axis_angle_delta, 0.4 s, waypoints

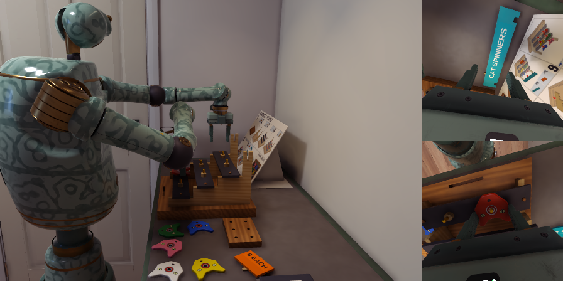R 380 100 104, 0 1 -100, 13 99 1, 65. L 589 348 152, 0 0 -100, 100 -9 0, 63. Base. Camera 202 -1038 504, 24 94 -24, 97 -24 2

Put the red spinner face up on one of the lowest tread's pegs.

right position: 0.0 0.0 -0.1; gripper: 7.7
left position: 0.0 0.0 0.0
base: 0.0 0.0 0.0
